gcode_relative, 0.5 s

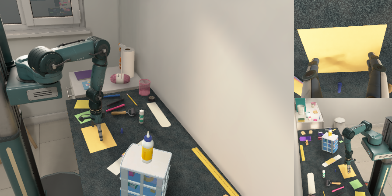R 301 -40 36, 0 0 -100, -6 100 0, 106, tips 0 -64 122, 10 63 123, -10 63 123. Camera 154 -1012 834, 34 78 -52, 93 -37 4

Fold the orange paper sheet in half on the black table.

G91 G1 X-0.4 Y-1.3 Z-22.5
